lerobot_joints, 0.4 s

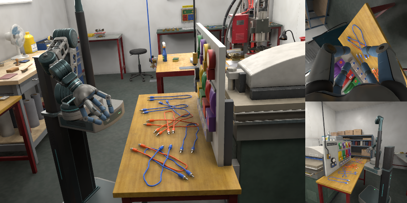R joints 83 -14 -23 143 -53 35 -149, 370 -279 1059, 66 9 -74, -41 87 -26, 49, tips 0 -34 158, 34 0 158, 0 34 157, -34 0 157. Torso joints 582. Base. Camera 1067 -1128 1522, -45 82 -36, 89 45 -7
{"j1.pos": 82.8, "j2.pos": -13.6, "j3.pos": -23.2, "j4.pos": 142.9, "j5.pos": -52.8, "j6.pos": 34.8, "j7.pos": -148.9, "grip.pos": 31, "thumb_x.pos": 0.0, "thumb_y.pos": -34.0, "thumb_z.pos": 157.7, "index_x.pos": 34.3, "index_y.pos": 0.0, "index_z.pos": 157.6, "middle_x.pos": 0.0, "middle_y.pos": 34.0, "middle_z.pos": 157.2, "ring_x.pos": -34.0, "ring_y.pos": 0.0, "ring_z.pos": 157.1, "t1.pos": 582.5, "forward.pos": 0.0, "left.pos": 0.0, "turn_left.pos": 0.0}

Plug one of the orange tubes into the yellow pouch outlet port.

{"j1.pos": 82.8, "j2.pos": -13.6, "j3.pos": -23.3, "j4.pos": 142.9, "j5.pos": -52.8, "j6.pos": 34.8, "j7.pos": -148.9, "grip.pos": 31, "thumb_x.pos": 0.0, "thumb_y.pos": -34.2, "thumb_z.pos": 157.7, "index_x.pos": 34.1, "index_y.pos": 0.0, "index_z.pos": 157.3, "middle_x.pos": 0.0, "middle_y.pos": 34.4, "middle_z.pos": 157.3, "ring_x.pos": -34.4, "ring_y.pos": 0.0, "ring_z.pos": 157.2, "t1.pos": 582.5, "forward.pos": 0.0, "left.pos": 0.0, "turn_left.pos": 12.7}
